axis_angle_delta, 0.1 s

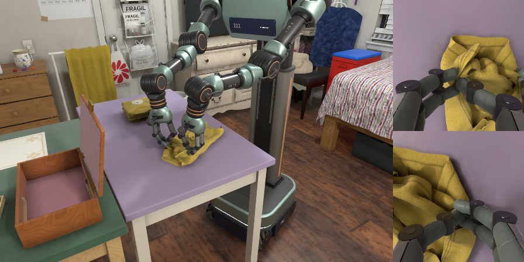R 623 -39 36, -4 13 -99, 32 -94 -14, 0, tips 0 -1 141, 12 3 144, -12 6 145. L 620 75 49, 2 -21 -98, 11 -97 21, 0, tips 0 5 143, 12 -8 145, -12 -5 144. Base. Camera 1228 676 563, -65 -60 -46, -67 74 -3

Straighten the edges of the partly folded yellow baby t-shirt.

right position: 0.0 0.0 0.0; thumb: 0.0 1.7 -1.0; index: 0.0 -1.5 -0.8; middle: 0.0 -1.8 -0.9
left position: 0.0 0.0 0.0; thumb: 0.0 -2.0 -1.2; index: 0.0 1.8 -0.9; middle: 0.0 1.6 -0.8
base: 0.0 0.0 0.0
